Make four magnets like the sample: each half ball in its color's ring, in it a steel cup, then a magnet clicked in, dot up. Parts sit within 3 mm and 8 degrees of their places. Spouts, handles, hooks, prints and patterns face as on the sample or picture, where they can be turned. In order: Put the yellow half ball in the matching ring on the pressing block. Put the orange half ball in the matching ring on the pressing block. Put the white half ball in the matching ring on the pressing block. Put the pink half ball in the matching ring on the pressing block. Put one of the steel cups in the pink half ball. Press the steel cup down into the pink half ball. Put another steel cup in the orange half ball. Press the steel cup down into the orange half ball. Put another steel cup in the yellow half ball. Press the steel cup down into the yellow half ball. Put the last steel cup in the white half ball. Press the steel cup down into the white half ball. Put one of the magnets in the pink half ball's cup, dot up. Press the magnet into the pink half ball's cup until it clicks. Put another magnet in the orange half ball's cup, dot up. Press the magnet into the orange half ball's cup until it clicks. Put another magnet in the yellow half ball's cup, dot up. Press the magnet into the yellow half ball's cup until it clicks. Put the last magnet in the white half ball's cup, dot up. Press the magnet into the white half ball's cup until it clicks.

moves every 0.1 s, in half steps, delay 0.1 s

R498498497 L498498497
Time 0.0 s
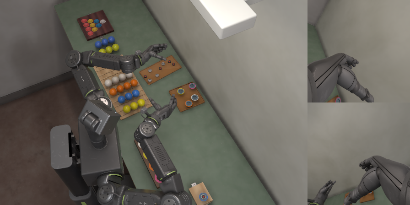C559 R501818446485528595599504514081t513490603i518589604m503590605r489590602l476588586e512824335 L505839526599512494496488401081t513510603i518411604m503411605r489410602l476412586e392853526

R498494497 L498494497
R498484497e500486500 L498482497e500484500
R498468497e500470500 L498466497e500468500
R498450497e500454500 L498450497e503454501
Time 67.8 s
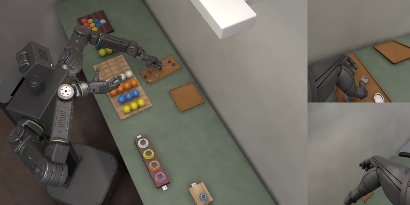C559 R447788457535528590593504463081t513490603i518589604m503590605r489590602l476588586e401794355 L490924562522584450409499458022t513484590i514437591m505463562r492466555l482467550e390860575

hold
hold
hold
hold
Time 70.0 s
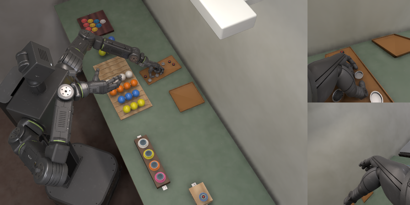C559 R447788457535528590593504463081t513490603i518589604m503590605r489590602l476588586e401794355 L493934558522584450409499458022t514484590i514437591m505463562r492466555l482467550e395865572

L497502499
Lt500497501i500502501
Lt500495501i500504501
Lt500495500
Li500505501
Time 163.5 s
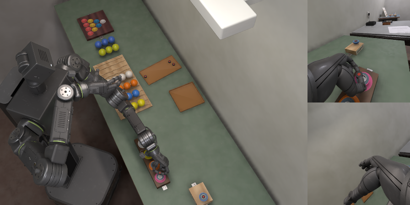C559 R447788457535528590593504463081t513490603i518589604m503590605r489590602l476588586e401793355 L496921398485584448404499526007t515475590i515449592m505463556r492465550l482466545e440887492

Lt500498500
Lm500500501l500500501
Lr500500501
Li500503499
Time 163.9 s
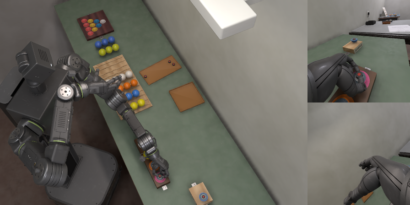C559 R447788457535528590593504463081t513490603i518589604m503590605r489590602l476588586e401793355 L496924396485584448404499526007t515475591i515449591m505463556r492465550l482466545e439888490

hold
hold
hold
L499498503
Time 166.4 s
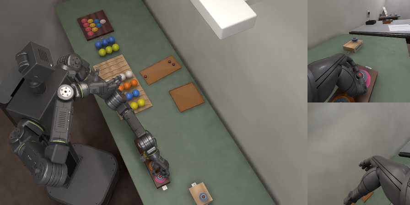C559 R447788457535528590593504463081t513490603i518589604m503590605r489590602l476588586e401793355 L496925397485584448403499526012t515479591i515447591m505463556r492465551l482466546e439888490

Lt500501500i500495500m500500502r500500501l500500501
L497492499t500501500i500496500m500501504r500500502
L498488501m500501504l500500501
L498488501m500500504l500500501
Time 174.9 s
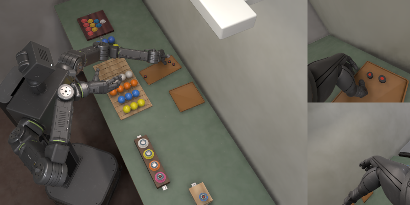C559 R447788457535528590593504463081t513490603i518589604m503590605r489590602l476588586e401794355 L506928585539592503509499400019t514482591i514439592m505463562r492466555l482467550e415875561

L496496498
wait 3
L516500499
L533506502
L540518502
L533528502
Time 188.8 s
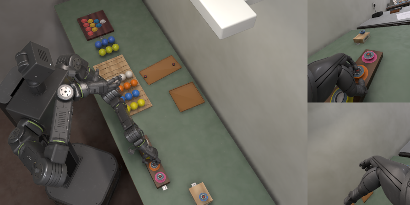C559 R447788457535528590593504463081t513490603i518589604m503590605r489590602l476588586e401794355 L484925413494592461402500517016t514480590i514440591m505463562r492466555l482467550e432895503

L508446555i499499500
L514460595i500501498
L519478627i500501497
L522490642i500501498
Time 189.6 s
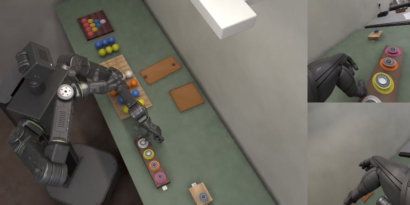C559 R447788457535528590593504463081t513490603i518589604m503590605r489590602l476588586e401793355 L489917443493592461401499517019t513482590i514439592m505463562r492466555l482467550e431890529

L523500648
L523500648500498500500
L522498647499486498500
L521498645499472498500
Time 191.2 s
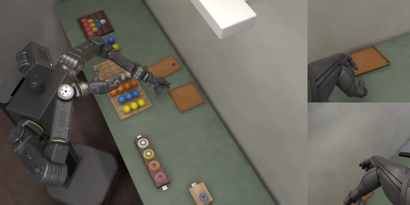C559 R447788457535528590593504463081t513490603i518589604m503590605r489590602l476588586e401794355 L503917522527589463415503447019t513482590i514439592m505463562r492466555l482467550e407871566

L509502588495446496500e484528484
L509502588497446495500
L510502590498446497500
L511502591498446497500
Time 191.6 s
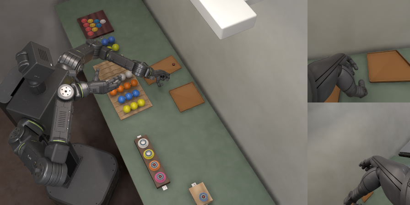C559 R447788457535528590593504463081t513490603i518589604m503590605r489590602l476588586e401794355 L505918536538587469434503425019t513482590i514439592m505463562r492466555l482467550e404875564

L511502591496446498500e507522481
L511502594495446496500e511518480
L511504599497446495500e516516482
L514506602497448495500
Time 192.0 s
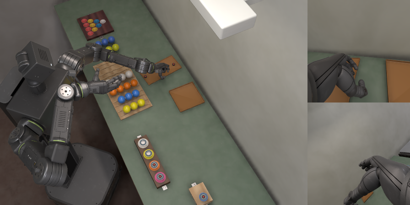C559 R447788457535528590593504463081t513490603i518589604m503590605r489590602l476588586e401794355 L508918551547586480458502409019t513482590i514439592m505463562r492466555l482467550e404879562

L514516602498450497500
L513526598496454498500
L511536587498460497500
L509544571498466497500
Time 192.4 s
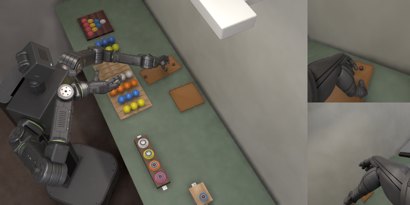C559 R447788457535528590593504463081t513490603i518589604m503590605r489590602l476588586e401794355 L510920568553584492484500401019t513482590i514439592m505463562r492466555l482467550e408881559

L505542554499476498500
L504534538
L501522523
hold
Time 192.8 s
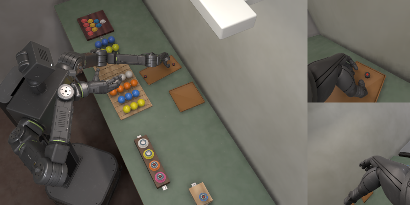C559 R447788457535528590593504463081t513490603i518589604m503590605r489590602l476588586e401794355 L512926578554584498499499400019t513482590i514439592m505463562r492466555l482467550e412883555

hold
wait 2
L497498499
hold
hold
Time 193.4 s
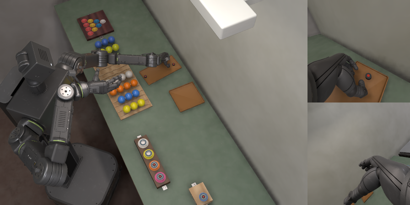C559 R447788457535528590593504463081t513490603i518589604m503590605r489590602l476588586e401794355 L512928580554584499499499400019t513482590i514439592m505463562r492466555l482467550e413883554

L496496498
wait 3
L516500499e521494495
L533504499
L539516500
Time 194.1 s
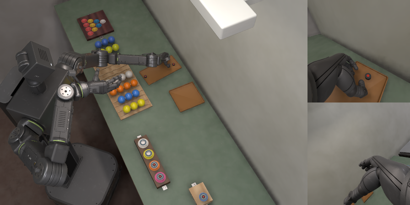C559 R447788457535528590593504463081t513490603i518589604m503590605r489590602l476588586e401794355 L513928580554584499499499400019t513482590i514439592m505463562r492466555l482467550e413883554

L533528499
L519530499
L506526498
L500516500
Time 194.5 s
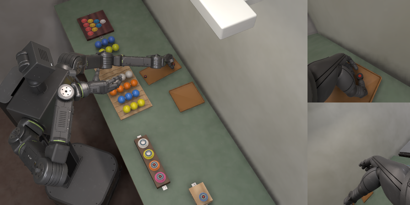C559 R447788457535528590593504463081t513490603i518589604m503590605r489590602l476588586e401794355 L519932580554584499499499400019t513482590i514439592m505463562r492466555l482467550e419883551

L497510499
hold
hold
hold
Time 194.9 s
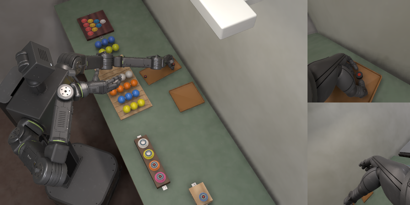C559 R447788457535528590593504463081t513490603i518589604m503590605r489590602l476588586e401794355 L519934580554584499499500400019t514482590i514439591m505463562r492466555l482467550e420884550

Lt500498501i500502501
Lt501496501i501504501
Li501505500
Lt500496500i500505500
Li500505500
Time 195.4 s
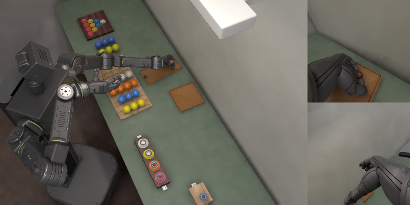C559 R447788457535528590593504463081t513490603i518589604m503590605r489590602l476588586e401794355 L519934580554584499499499400014t515479591i515443591m505463562r492466555l482467550e420884550

Li500505500
L497502499t500498500i501505500
Lt500497500i501505500
Li500502500
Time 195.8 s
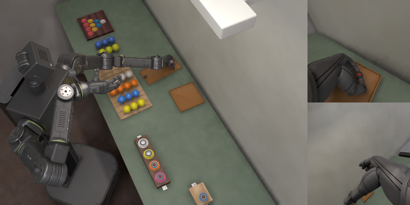C559 R447788457535528590593504463081t513490603i518589604m503590605r489590602l476588586e401794355 L519934580554584499499499400009t515477590i515449591m505463562r492466555l482467550e420884550

Lt499499499i500501499
Lt499498499i500502499m500500497r500500498l500500498
Lt499497499i500504499
Lr500500497
Lm500500497l501500498
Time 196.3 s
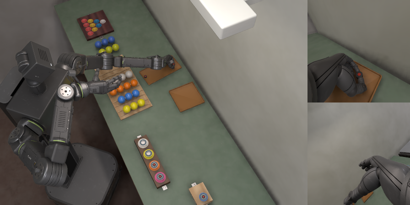C559 R447788457535528590593504463081t513490603i518589604m503590605r489590602l476588586e401794355 L519934580554584499499499400007t515476590i515449591m505463560r492466554l482467548e420884550

hold
Lt500497499m500500497r500500498l500499498
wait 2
L497498499
L497490499r500499499l500499499
L497470499
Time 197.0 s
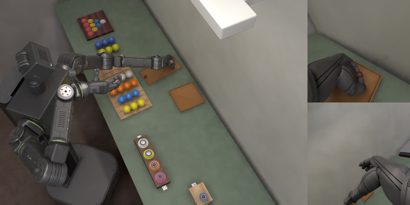C559 R447788457535528590593504463081t513490603i518589604m503590605r489590602l476588586e401794355 L519934580554584499499500400007t515475591i515449592m505463556r492467551l482466546e420884550

L498446497500502500500t500498499i501503498
L494416485500510500500m500500501e481476537
L489400466500520500500l500501501
L480414431500530500500i500503499r499500501
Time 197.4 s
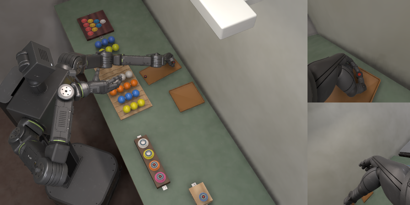C559 R447788457535528590593504463081t513490603i518589604m503590605r489590602l476588586e401794355 L519927580554584498498499400007t515475591i515449592m505463556r492466550l482465545e419882552

L472442398500536500500
L467470373500542500500e454502517
L462488359500544500500e457506512
L460496356500548500500i501504498e462504509
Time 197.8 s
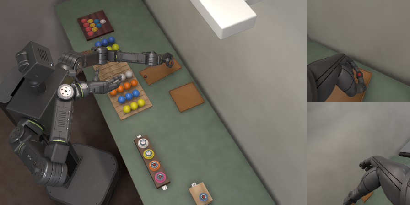C559 R447788457535528590593504463081t513490603i518589604m503590605r489590602l476588586e401794355 L516917566553584490481500402007t515475591i515449592m505463557r491466551l482466546e412880558

L460500356498550501500r500499499e468504507
L461500357497552499500m500500499l501500499e475502505
L462500359497552499500e483502504
L464502362497554499500e489500502
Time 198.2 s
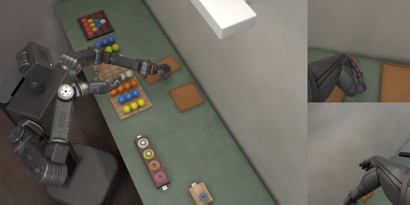C559 R447788457535528590593504463081t513490603i518589604m503590605r489590602l476588586e401794355 L510916544549584476456500410007t515475591i515449592m505463557r491465550l482466546e407881559

L467500365500554500500e498498501
L466500368500554500500e504498499
L466500368500554500500e511498498
L466500368498554501500e517500496
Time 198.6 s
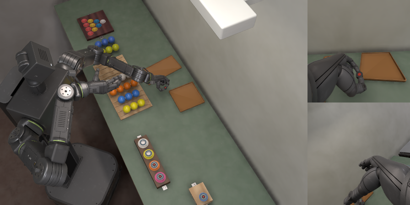C559 R447788457535528590593504463081t513490603i518589604m503590605r489590602l476588586e401794355 L505917522540584464433500426007t515475591i515449592m505463556r491465550l482466545e406881559

L466500368498552501500e523502491
L467500370498552501500e528504488
L466500368497552499500e534506482
L465500367497554499500
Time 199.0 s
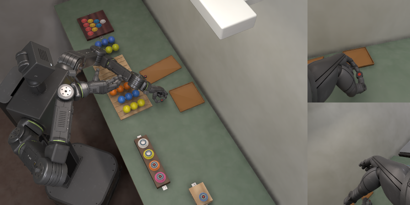C559 R447788457535528590593504463081t513490603i518589604m503590605r489590602l476588586e401794355 L500917501528584454415500448007t515475591i515449592m505463556r491465550l482466545e409881558

L466500364497554499500
L466500361500554500500
L467500358500552500500
L464500355500552500500
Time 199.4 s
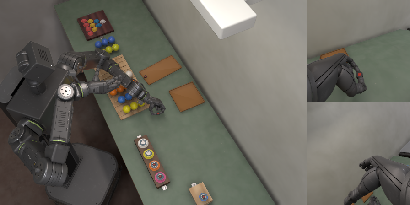C559 R447788457535528590593504463081t513490603i518589604m503590605r489590602l476588586e401794355 L494917480514584448403499474007t515475591i515449592m505463556r491465550l482466545e414884553

L464500351497550499500
L464498351497548499500
L464498351498546501500e553522418
L464500358500542500500e552518416
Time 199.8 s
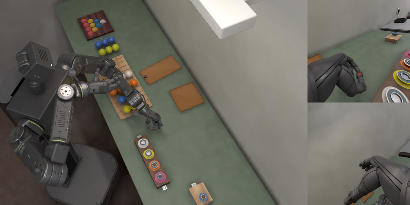C559 R447788457535528590593504463081t513490603i518589604m503590605r489590602l476588586e401793355 L489918460501584446400499497007t515475591i515449592m505463556r491465550l482466545e422888543

L466502368500536500500
L472510388499528498500
L477520409499520498500
L484530441
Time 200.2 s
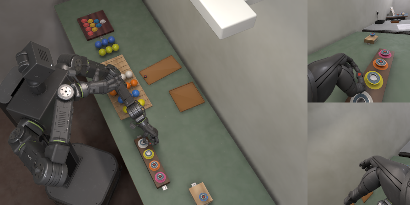C559 R447788457535528590593504463081t513490603i518589604m503590605r489590602l476588586e401793355 L484918436488584447402499521007t515475591i515449592m505463556r491465550l482466545e429891530

L489532466500506500500
L493524486
Lt500499499m500500501
Ll500500501
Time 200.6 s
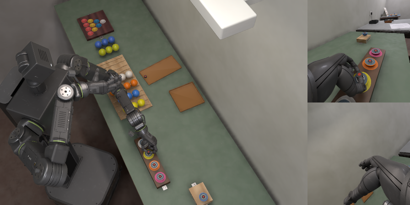C559 R447788457535528590593504463081t513490603i518589604m503590605r489590602l476588586e401793355 L482923428485584448403499526007t515475591i515449592m505463556r491465550l482466545e429893524

Lr500500501
L498500501i500503499
hold
hold
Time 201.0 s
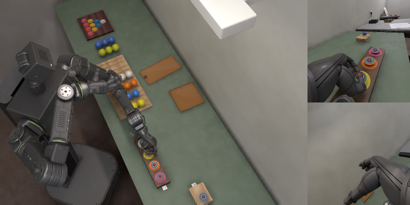C559 R447788457535528590593504463081t513490603i518589604m503590605r489590602l476588586e401793355 L481924428485584448403499526007t515475590i515449592m505463557r491465551l482466546e429893524

hold
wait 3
L498502501
L498506501
L498508501
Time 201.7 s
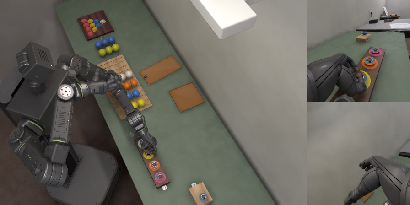C559 R447788457535528590593504463081t513490603i518589604m503590605r489590602l476588586e401793355 L482924428485584448403499526007t515475590i515449592m505463557r491465551l482466546e429893524

L498508501
hold
hold
hold
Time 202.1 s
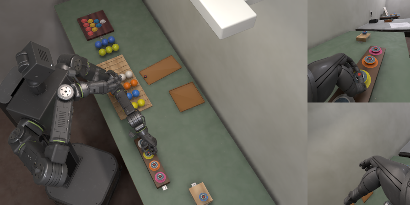C559 R447788457535528590593504463081t513490603i518589604m503590605r489590602l476588586e401793355 L482925428485584448403499526007t515475590i515449592m505463557r491465551l482466546e429894524

Lt500499500i500502499
Lt499500500i500500501
Lt500501500i500499500
Lt500502500i500498500
Lt500503500i500497500
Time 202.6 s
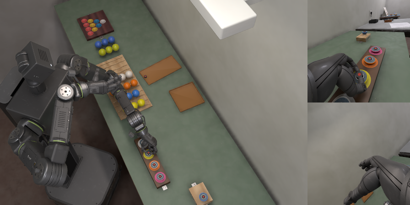C559 R447788457535528590593504463081t513490603i518589604m503590605r489590602l476588586e401794355 L482925428485584448403499526008t515476590i515448592m505463557r491465551l482466546e429894524

Lt499504500i499496500
hold
Lt499500500i499496500m500500501r500500501l500500501
L497496499t499502500i499494500m500500503r500500502
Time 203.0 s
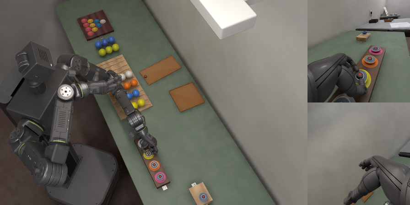C559 R447788457535528590593504463081t513490603i518589604m503590605r489590602l476588586e401794355 L482926428485584448403499526014t514480590i514445591m505463557r491465551l482466546e429894524

L497490499m500500504l500500501
L497488499t500501500i500497500m500500504r500500502l500500501
Li500500501l500500501
Li500501500m500500502l500500501
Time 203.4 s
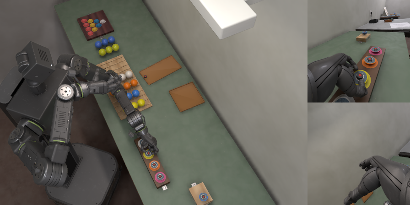C559 R447788457535528590593504463081t513490603i518589604m503590605r489590602l476588586e401793355 L482924428485584448403499526018t514481590i514440591m505463561r491465553l481466547e429894524

Lr500500501l500500501
Ll501500501
hold
Lr500501501l501500501
L498496501
L498492501
L492490503l500501501
L480490506
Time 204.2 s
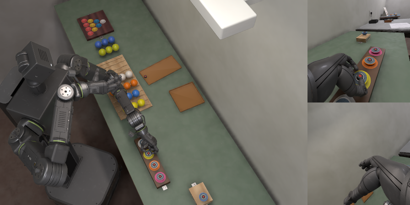C559 R447788457535528590593504463081t513490603i518589604m503590605r489590602l476588586e401793355 L482924428485584448403499526017t514481590i514441591m505463562r492466555l482467549e429893524

L472494509
L471500510
L476506507
L483508504
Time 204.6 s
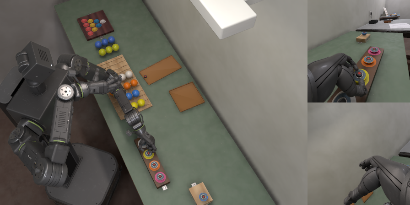C559 R447788457535528590593504463081t513490603i518589604m503590605r489590602l476588586e401793355 L479923429485584448403499526017t514481590i514441591m505463562r492466555l482467550e427894526

L492510503
L496512501
L497516499
L497516499
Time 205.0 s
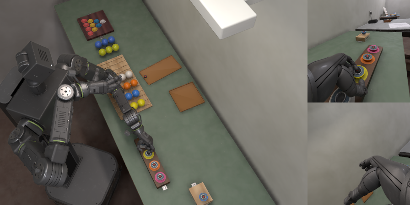C559 R447788457535528590593504463081t513490603i518589604m503590605r489590602l476588586e401794355 L477924430485584448403499526016t514481590i514441591m505463562r492466555l482467550e426894526

L496516498
L496514498i499499502
Li499498503
Li499498504
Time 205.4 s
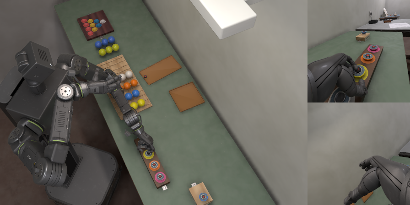C559 R447788457535528590593504463081t513490603i518589604m503590605r489590602l476588586e401794355 L477925430486584447403500526016t514481590i515442589m505463562r492466555l482467550e425895526

Li499497504
Li499496505
Li498496505
L496506498i498495506
L497498499
L507490496i498494506
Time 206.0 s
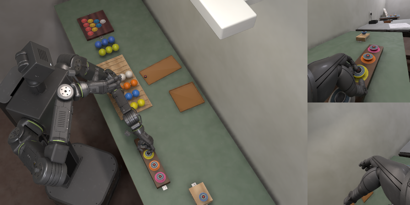C559 R447788457535528590593504463081t513490603i518589604m503590605r489590602l476588586e401794355 L477925430486584447403501526016t514481590i515443590m505463562r492466555l482467550e425895526

L521486488i498493505
L528484484i498492504
L522488485i498493502
Li500501498
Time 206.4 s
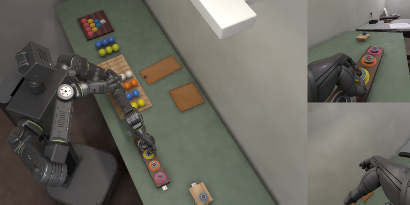C559 R447788457535528590593504463081t513490603i518589604m503590605r489590602l476588586e401794355 L480923429486584448403500526018t514481590i513437595m505463562r492466555l482467550e428894525

Li501504496
hold
Li501503498
hold
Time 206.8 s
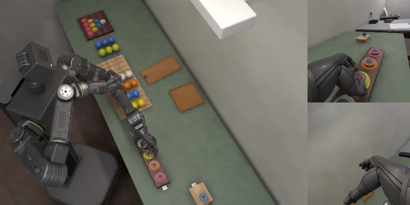C559 R447788457535528590593504463081t513490603i518589604m503590605r489590602l476588586e401793355 L481923428485584448403499526018t514481590i514439592m505463562r492466555l482467550e429894524

hold
hold
L486502505
L476504507
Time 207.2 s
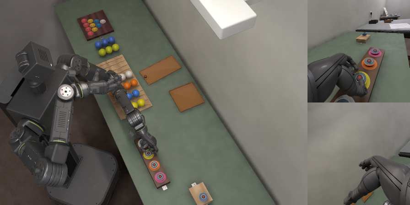C559 R447788457535528590593504463081t513490603i518589604m503590605r489590602l476588586e401793355 L481923428485584448403499526017t514481590i514440592m505463562r492466555l482467550e429894524

L471508507
L473510506e489502512
L481514503
L489514502
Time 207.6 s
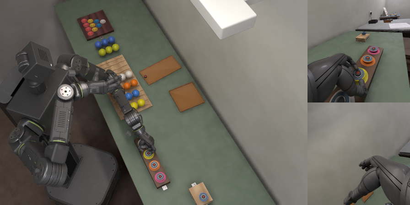C559 R447788457535528590593504463081t513490603i518589604m503590605r489590602l476588586e401793355 L478924429485584448403499526017t514481590i514440592m505463562r492466555l482467550e426894525

L494514502
L496518501
L496520501i499500501
L496522501
